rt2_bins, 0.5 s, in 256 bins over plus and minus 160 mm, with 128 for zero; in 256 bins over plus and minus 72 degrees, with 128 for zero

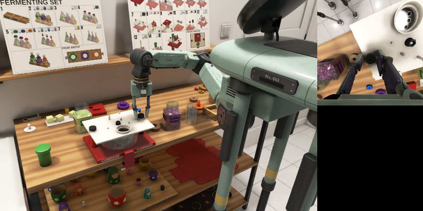R 520 248 117, 0 0 -100, 37 93 0, 36. Base. Camera -340 696 632, 76 -47 -44, -52 -86 3

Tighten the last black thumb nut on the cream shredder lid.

0 128 128 128 128 128 232 178 128 128 128
